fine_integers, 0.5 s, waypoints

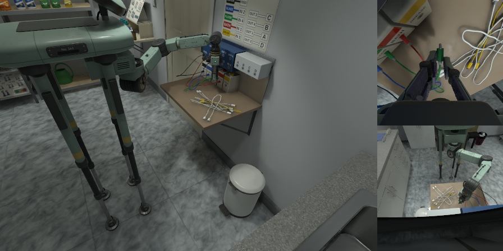R 778 -1 932, 6 -4 -100, -62 -78 0, 13. Base. Camera -9 -960 1495, 41 66 -63, 86 -51 2
77798,-61,93185,29430,-10316,1085,1257,0,0,0

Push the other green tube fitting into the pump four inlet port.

78260,-1210,99492,31390,-1208,1107,0,-2,1,0
